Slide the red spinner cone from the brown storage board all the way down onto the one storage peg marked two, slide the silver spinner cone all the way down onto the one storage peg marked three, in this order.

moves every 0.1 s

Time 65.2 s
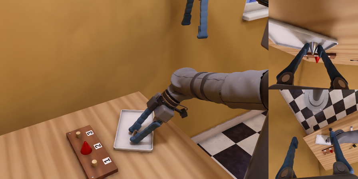C532 R549572456500600500520500402124e553524538 L496649408437578494511500401032e569561344

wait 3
L500499500
L500496500
L500492500
L500486500
L500480500
L500475500
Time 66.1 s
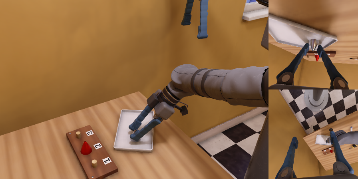C532 R549572456500600500520500402124e553524538 L497645408437578494511500401031e569558344

L500475500
L500480500
L500487500
hold
hold
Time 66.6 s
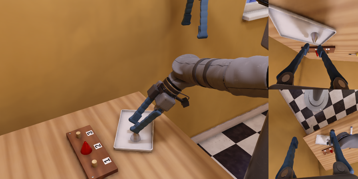C532 R549572456500600500520500402124e553524538 L497637408437578494510500401031e569553343

hold
hold
L499508500500500500512
L499516500500500499500
L499525500
L500528500500500499500
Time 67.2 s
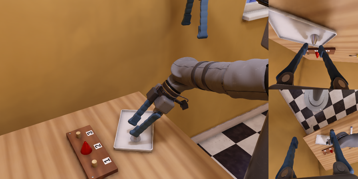C532 R549572456500600500520500402124e553524538 L496640408438578493511500401041e568555344

L500525500500500499500
L500519500
L499511500
hold
hold
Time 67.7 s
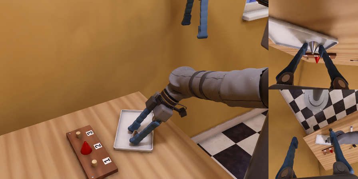C532 R549572456500600500520500402124e553524538 L496649408439579493511500401043e568560345

hold
hold
L500500500500500500488
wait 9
L500499500
hold
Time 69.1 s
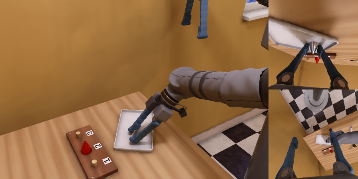C532 R549572456500600500520500402124e553524538 L496649408439579493511500401032e568560345

L500498500
L500498500
L500497500
L500496500
L500495500
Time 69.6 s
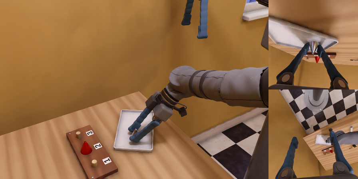C532 R549572456500600500520500402124e553524538 L496648408439579493511500401032e568559345

L500495500
L500496500
hold
hold
hold
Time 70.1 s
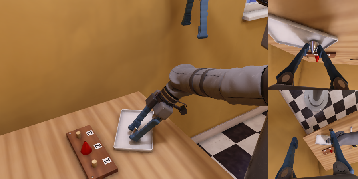C532 R549572456500600500520500402124e553524538 L496646408439579493511500401032e568558345

L499496500
L498493500
L495491500
L492492500
L491494500
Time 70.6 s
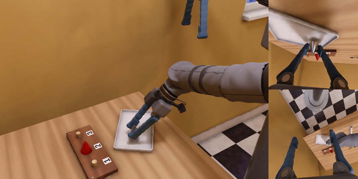C532 R549572456500600500520500402124e553524538 L495644408439579493511500401032e568557345

L492495500
L495497500
hold
hold
hold
L495499499
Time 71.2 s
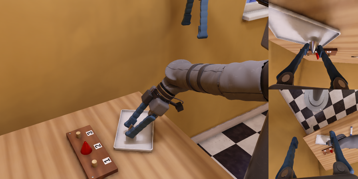C532 R549572456500600500520500402124e553524538 L493643408439579493511500401032e568556345

L489499499
L481497499
L475497499e497505509
L467495499
L461494499
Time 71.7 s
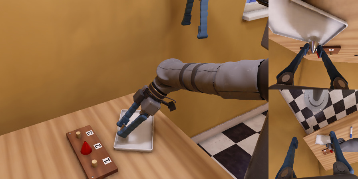C532 R549572456500600500520500402124e552524538 L485642408439579493511500401032e567557348

L455492499
L451492499
L449492498
L449493498
L452494498
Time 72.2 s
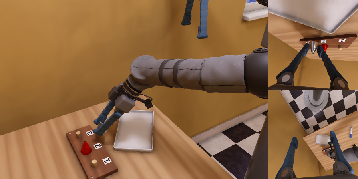C532 R549572456500600500520500402124e552524538 L465639407439579493511500401032e563559359

L455495499
L461497499
L468499499
L477502499
L484503499
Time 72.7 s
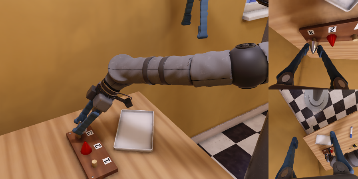C532 R549572456500600500520500402124e552524538 L449638407439579494511500401032e561564376

L491508500
L496512500
L498515500
L499516500
L500515500
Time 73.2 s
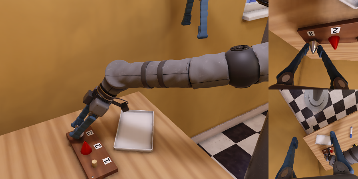C532 R549572456500600500520500402124e552524538 L447643407439579493511500401032e562568382

L500512500
L500508499
hold
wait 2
L500501500500500500518
hold
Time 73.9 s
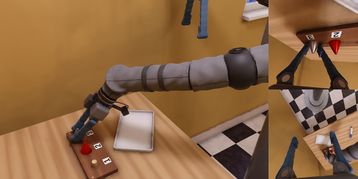C532 R549572456500600500520500402124e553524538 L447646407439579493511500401032e562571384

hold
hold
hold
hold
L500498501
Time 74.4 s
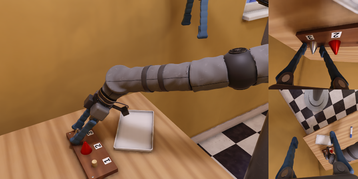C532 R549572456500600500520500402124e553524538 L447646407439579493511500401050e562571384

L505492502
L511484502
L521471503
L529461506
L528454516e499462464
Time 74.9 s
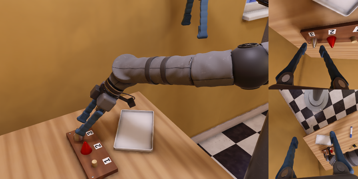C532 R549572456500600500520500402124e553524538 L452638408438578493511500401050e561562372

L523454524
L514461526
L508471522
L505484514
L502492507
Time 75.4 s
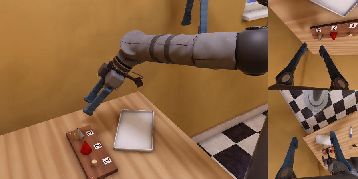C532 R549572456500600500520500402124e552524538 L459623417438578493511500401050e561552368

hold
hold
hold
hold
hold
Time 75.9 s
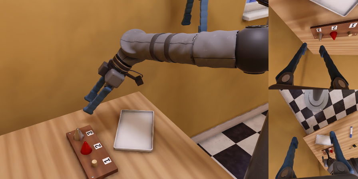C532 R549572456500600500520500402124e553524538 L459622417439579493511500401050e561551369

hold
hold
hold
hold
